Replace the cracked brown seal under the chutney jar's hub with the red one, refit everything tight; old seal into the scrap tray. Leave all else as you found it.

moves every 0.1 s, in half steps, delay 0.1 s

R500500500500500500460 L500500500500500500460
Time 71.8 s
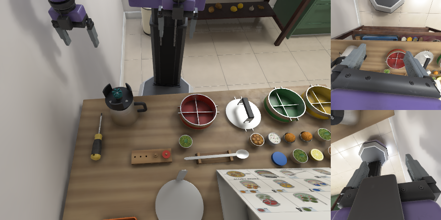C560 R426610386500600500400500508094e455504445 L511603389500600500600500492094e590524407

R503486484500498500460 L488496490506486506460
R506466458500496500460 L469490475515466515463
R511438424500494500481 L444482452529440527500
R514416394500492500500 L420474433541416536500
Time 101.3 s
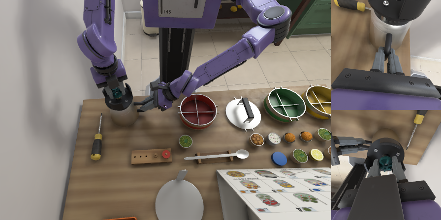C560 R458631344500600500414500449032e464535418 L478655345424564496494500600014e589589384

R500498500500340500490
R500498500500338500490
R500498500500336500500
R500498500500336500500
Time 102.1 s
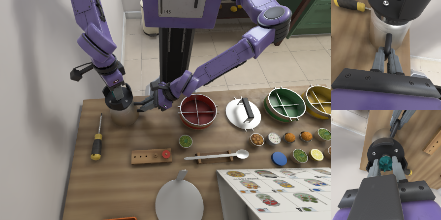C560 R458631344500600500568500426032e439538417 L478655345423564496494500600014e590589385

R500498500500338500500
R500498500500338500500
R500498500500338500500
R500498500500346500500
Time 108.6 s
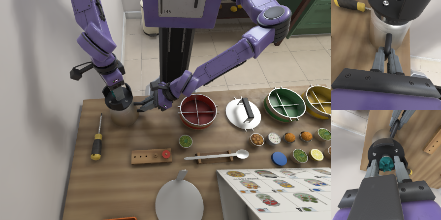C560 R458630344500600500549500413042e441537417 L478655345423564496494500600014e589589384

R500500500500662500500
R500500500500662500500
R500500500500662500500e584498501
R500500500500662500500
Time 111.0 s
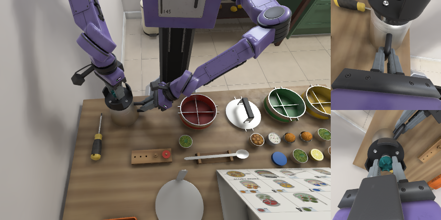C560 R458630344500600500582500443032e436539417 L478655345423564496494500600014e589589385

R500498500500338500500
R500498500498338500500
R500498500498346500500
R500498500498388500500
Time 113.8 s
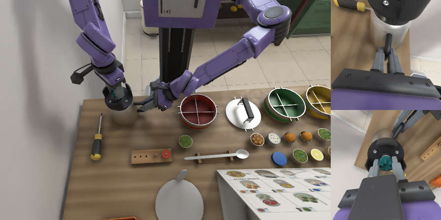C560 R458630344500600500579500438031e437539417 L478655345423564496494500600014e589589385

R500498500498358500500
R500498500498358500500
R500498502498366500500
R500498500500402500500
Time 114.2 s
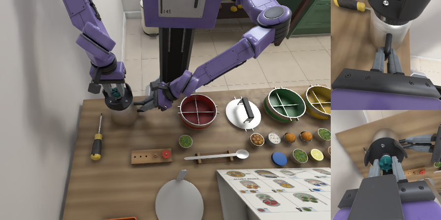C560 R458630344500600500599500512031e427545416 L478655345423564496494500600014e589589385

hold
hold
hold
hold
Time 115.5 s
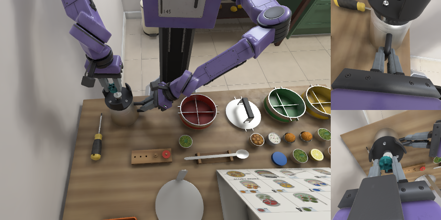C560 R457624345501600500599499489031e427542419 L478655345423564496494500600014e589589385

R486492505502642500500
R486492503502644500500
R484494503500642502500
R482494505500640502500
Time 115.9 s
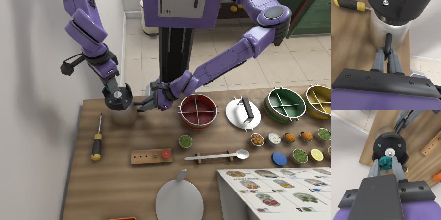C560 R454623346500600500562500422031e435536421 L478655345424564496494500600014e589589384

R472496509500638500500
R461498515500636500500
R449502518500638500500
R441504522502640500500e548486510
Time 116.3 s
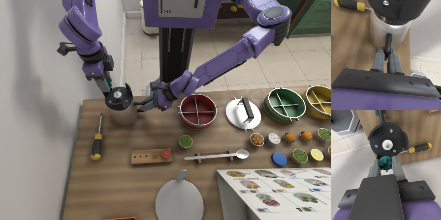C560 R450622347500600500491500400031e445532423 L478655345424564496494500600014e589589384

R435508524502642500500e546490506
R431508524500642500500e544494504
R429514523500642500500e540500497
R433528524500638500500
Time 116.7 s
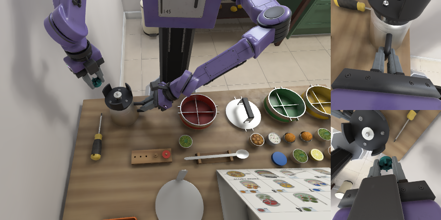C560 R440623351500600500423500436031e452530425 L478655345424564496494500600014e589589384

R443566520500616500500
R459608515500586500500
R476644509500550500500
R488658504
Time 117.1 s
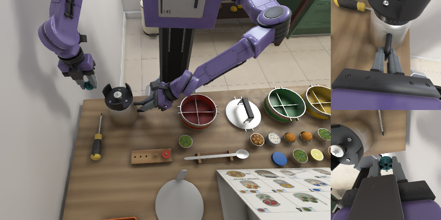C560 R431634354500600500400500493031e456533421 L478655345424564496494500600014e589589385

R496658502
R500648502
R502620500
R502588500
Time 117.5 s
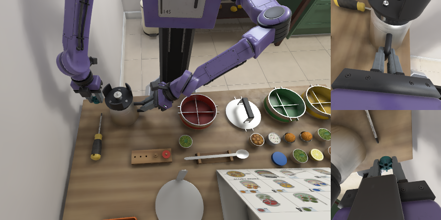C560 R430659354500600500400500500031e453542409 L479655345424564496494500600014e590589385

R502552500
hold
hold
hold
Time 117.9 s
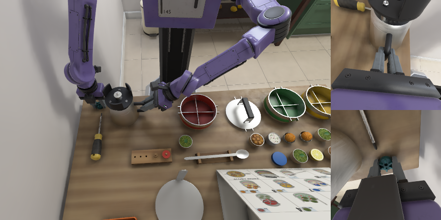C560 R430668354500600500400500499031e451548404 L479655345424564496494500600014e589589385

R502502500500500500511
hold
hold
hold
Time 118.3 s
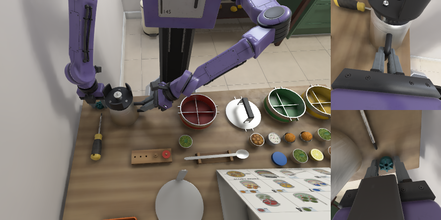C560 R430668354500600500400500499042e451548404 L478655345424564496494500600014e589589385

R500494500
R500468500
R500436500e515466529
R500396500e522446547
R500368500e526438561
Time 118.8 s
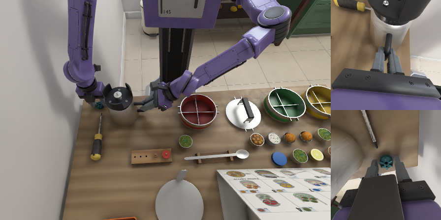C560 R430664354500600500400500499042e452546406 L478655345424564496494500600014e589589385

R500350500e524434569
R504344500e523440571
R522348493
R547360484
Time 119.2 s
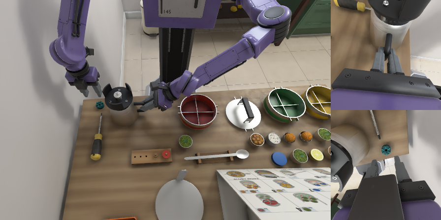C560 R430642354500600499400500499042e456536416 L478655345424564496494500600014e589589384

R583394469
R614432460
R624466456
R618488458
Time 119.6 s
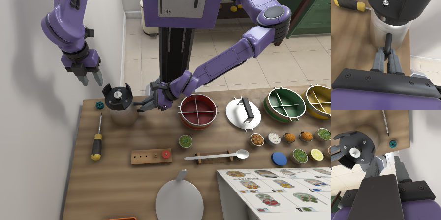C560 R440623350500600499400500499042e462531423 L478655345424564495494500600014e589589384

R589518469
R559544480
R530562489
R514562495e511522474
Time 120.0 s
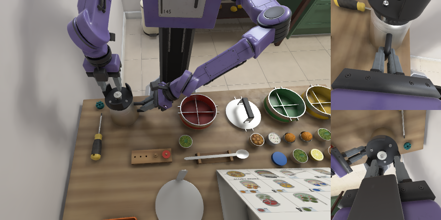C560 R456624345499600500400499499042e469534420 L478655345424564496494500600014e589589384

R504546498e509516482
hold
hold
hold
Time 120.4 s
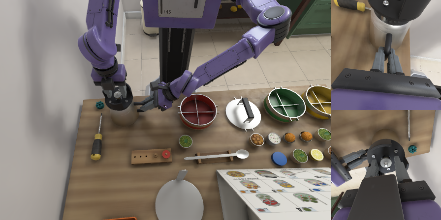C560 R458632344500600500400500499042e471537417 L478655345424564496494500600014e589589385

R500500502
hold
R500500500500500500482
hold
hold
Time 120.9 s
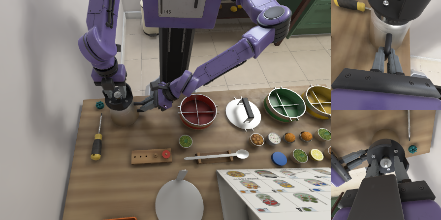C560 R458633344500600500400500499027e471537417 L478655345424564496494500600014e589589385

hold
R500484500
R502456500
R509436486
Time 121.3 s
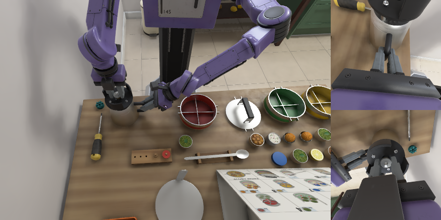C560 R458632344500600500400500499027e471537417 L478655345424564496494500600014e589589385

R521436463
R537456429
R552482400
R562508378
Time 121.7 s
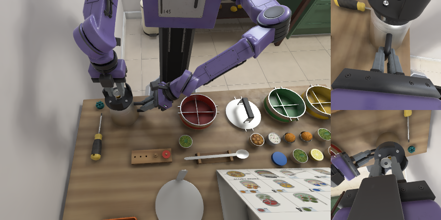C560 R461622338500600500400500499027e470537417 L478655345424564495494500600014e589589384

R569528368
R562560382
R547598412
R530632445
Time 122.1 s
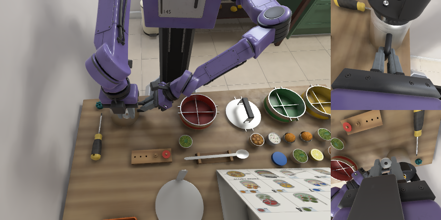C560 R472627318500600501400500499027e470552402 L479655345424564496494500600014e589589385

R515652473
R506658488
R502654498
R500634500
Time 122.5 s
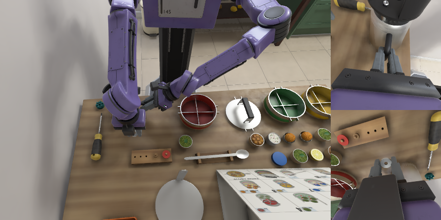C560 R474650313500600500400500499027e470568393 L479655345424564496494500600014e589589385

R500604502
R500568500
R500538502
R500516500
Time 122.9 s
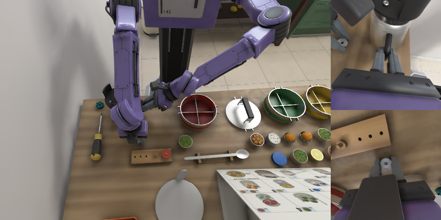C560 R474667313500600500400500499027e470578390 L479655345424564496494500600014e590589385

hold
hold
hold
R500500500500500500519 L500500500500500500526
hold
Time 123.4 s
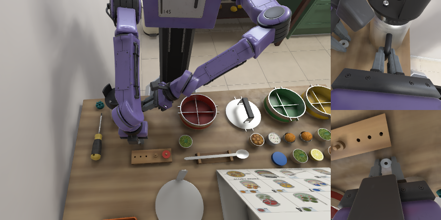C560 R474668313500600500400500499027e470579390 L479655345424564496494500600014e589589385

hold
hold
R500482500 L514488501
R500450500e508470508 L540466501
R486414497498500500500 L562440504506498502500
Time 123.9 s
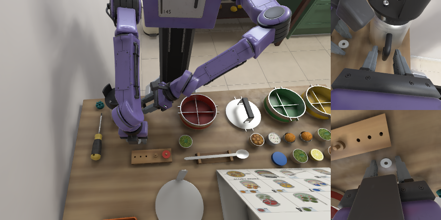C560 R474668313500600500400500499046e470579390 L479655345424564496494500600040e590589385

R464388493496498500500 L572414507516496509500
R426392485490496500500 L564392510535490519500
R387420476486494499500 L544370510559484534500
R357454469482492499500 L524350507582478545500
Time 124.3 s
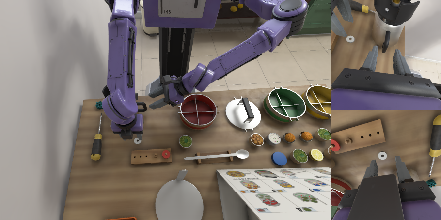C560 R470653312500600498400500498046e469570392 L489643346421562498492493599040e601584387

R345478464480492499500 L512330504600474556500e557566518
R355488467482492499500e446498500 L508318500608470560500e547586518
R381492474484492499500e438506498 L510314494610470562500e537600517
R419494483488494500500 L514330491600472558500e527592519
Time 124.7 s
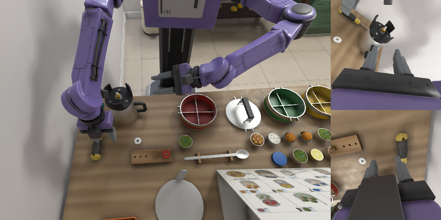C560 R447647307501599488400500494046e458566393 L492618347407536510487445583040e611592390

R454498490 L514360489584478549500e513578514
L510400492561484536500e508560512
R494498498 L506442494
hold
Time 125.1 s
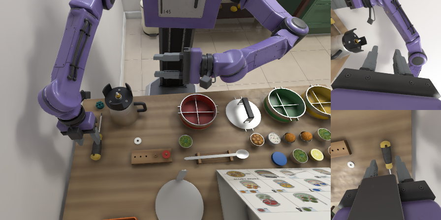C560 R437646305502598483400501491046e452567393 L493594346400505506498411545040e614604393

hold
hold
hold
R500520500500500500506
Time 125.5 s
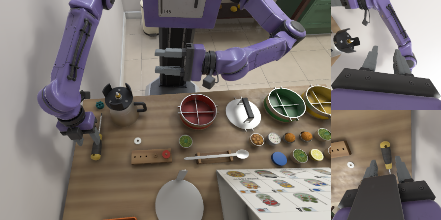C560 R437646304502598483400500491046e452567393 L494591345400500505502408539040e614606393

R500540500
R500556498
R500562496
R500572496500502500500
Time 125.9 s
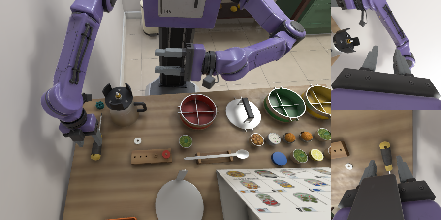C560 R437651304502598483400500491052e452570392 L494591345400500505502408539040e614606393

R500578494
R500572494
R500560496
R500538498
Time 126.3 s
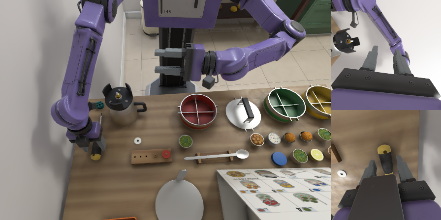C560 R437662304502599483400500492052e451578390 L494591345400500505502408539040e614606393

hold
R500506500
hold
hold
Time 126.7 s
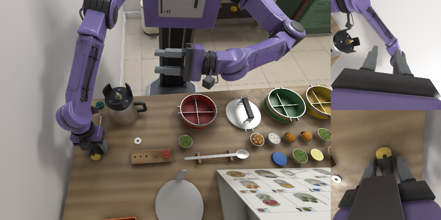C560 R437667303502598483400500492052e451581389 L494591345400500505502408539040e614606393

hold
R500500500500500500460
R500500500500500500460
R500500500500500500460
R500500500500500500490
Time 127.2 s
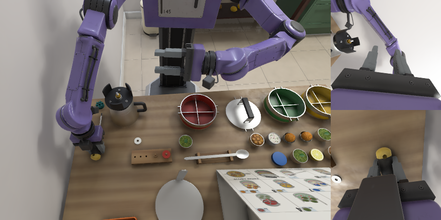C560 R437667303502598483400500492033e451581389 L494591345400500505502408539040e614606393

R500484500500500500490
R500456500500500500490
R500416500
R500382502
R504358508498500500500
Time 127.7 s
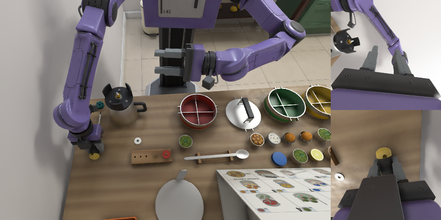C560 R436662303502598483400500492033e451578390 L494591345400500505502408539040e614606393

R507350520496500500500
R513352536492502500500
R520358557488504500500e535364575
R529368573482508499500
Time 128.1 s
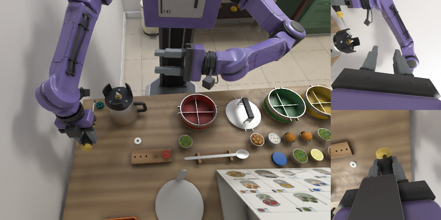C560 R437640305502598480400500493033e452562395 L494591345400500505502408539040e614606393

R535374585478510499500
R547380586476510499500
R559380578478508499500
R574382561478508499500
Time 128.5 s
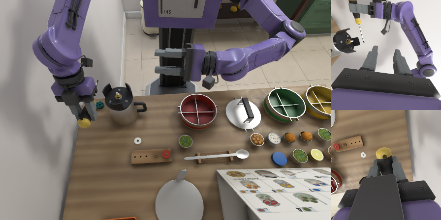C560 R442619317501595469400500497033e460540412 L494591345400500505502408539040e614606393

R587382541480508501500
R597386522482508501500
R604392508484506501500e542476564
R594406501486506499500e518480549 L482500501
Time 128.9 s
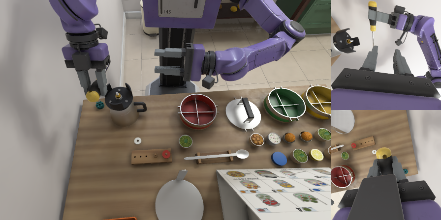C560 R455600325499590457400500502033e470529428 L494591345400500505502408539040e614606393

R578424499488504500500e499484536 L448500502
R552446498490502498500e495490522 L420500505
R528470499e496496512 L410500505
Re498498504 L426502503500498500500
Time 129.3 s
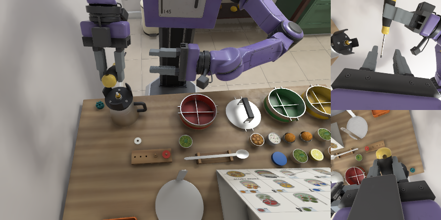C560 R469587325497587451400499505033e472527435 L488591346400500505502408539040e610606391

R502496500500500500500 L456502502
R502498500 L482500501
hold
hold
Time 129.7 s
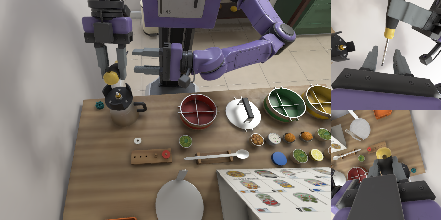C560 R470585325498587450400500505033e472527436 L479591346400500505502408539040e603606388

hold
L472500501
L446498502
L428498505
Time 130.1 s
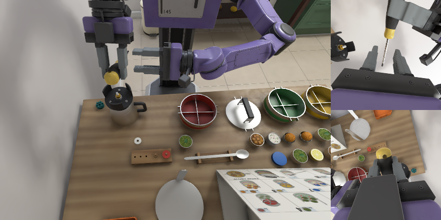C560 R470585325498587450400500505033e472527436 L478591346400500504502408539040e603606388

L428498505
L450500504
hold
hold
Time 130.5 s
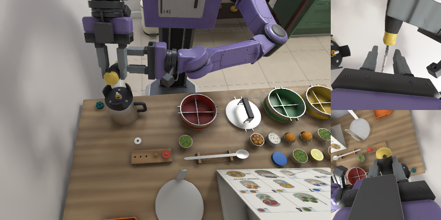C560 R470585325498587450400500505033e472527436 L467591347400500505502408539040e594605386

L500498500
hold
hold
hold
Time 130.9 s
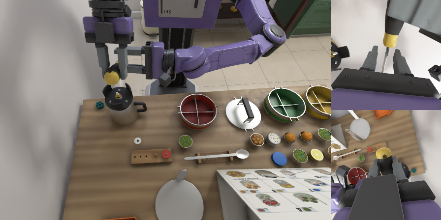C560 R470585325498587450400500505033e472527436 L466591347400500504502408539040e593605386

L500500500500500500460
hold
hold
hold
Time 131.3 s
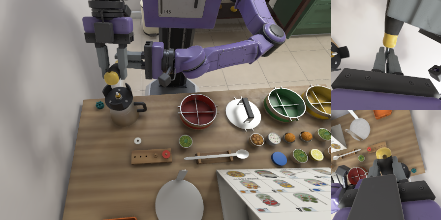C560 R470585325498587450400500505033e472527436 L466591347400500504502408539005e593605386

hold
hold
R500500500500500500517
hold
hold
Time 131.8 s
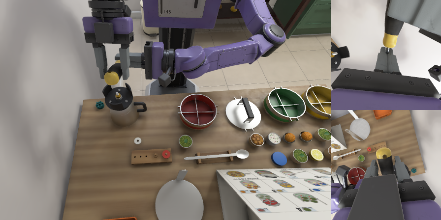C560 R470585325498587450400500505050e472527436 L466591347400500504502408539005e593605386

hold
R500500512506500500500 L500508504486500501500
R501502530518500499500 L500524512462500503500
R500502552532500499500 L499542520430500503500
R501504572544500498500 L499552522402500504500
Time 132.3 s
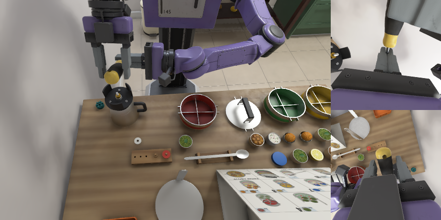C560 R470585326498588452400500505050e472527436 L466592347400500504502411545005e593606386

R501504586552500498500 L497554518384500506500e497560516
R501504594556500498500 L498548512376500505500e491558516
R501502590554500498500 L496536504382500506500e488546514
R499502582548500498500 L496524500394500504500e488534510
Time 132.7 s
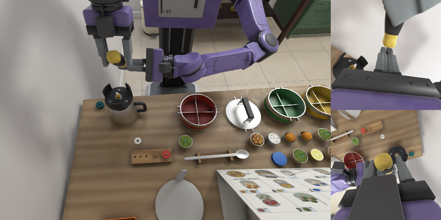C560 R470586338499597476400500505050e469526435 L466600350400500504504450587005e593615388

R500500560538500497500 L496512498420500503500
R501500538
hold
hold
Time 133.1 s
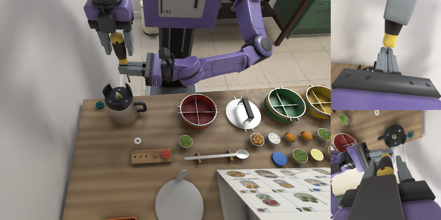C560 R470586349500600498400500505050e467526434 L465604350400500504504497600005e591620390

L502500500498500500500
R500500500
hold
R498500500500500500460 L500498500
R500500500500500500460
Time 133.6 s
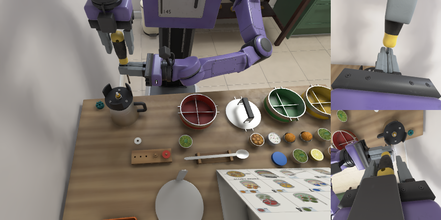C560 R470586350500600500400500505050e466527434 L465604350400500504504500600005e591620390

R500500500500500500467
hold
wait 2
L500500500500500500540
R500500502
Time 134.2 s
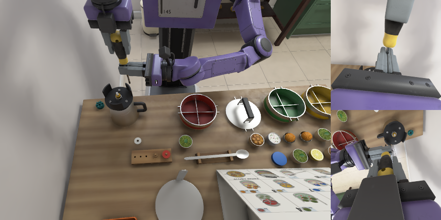C560 R470586350500600500400500505033e466527433 L465604350400500504504500600005e591620390

hold
hold
L514500501
L540500499
